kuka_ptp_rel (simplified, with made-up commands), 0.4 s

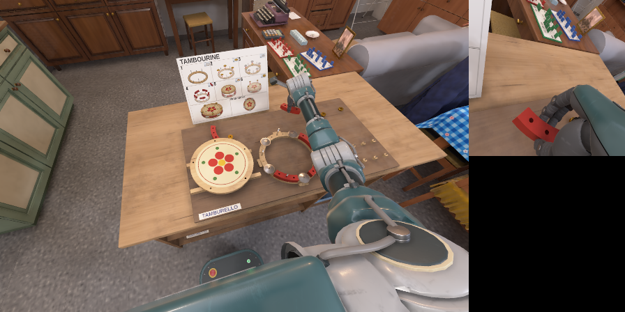R joints 43 32 -16 54 9 -66 43, 677 -458 86, 0 0 -100, 69 -72 0, 18, tips 15 31 124, 24 64 125, 6 65 125, -10 40 61, -21 40 55. Torso joints 772. Base. Camera 122 -24 680, 52 -14 -84, -27 -96 0

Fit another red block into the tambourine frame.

PTP_REL {A1 -8.73, A2 -3.61, A3 -0.01, A4 21.67, A5 -10.91, A6 -25.72, A7 24.32}
GRIP(3.7)
SET_ring({ring_x 0.1, ring_y 0.9, ring_z -2.2})
SET_little({little_x -0.2, little_y 1.3, little_z -2.5})
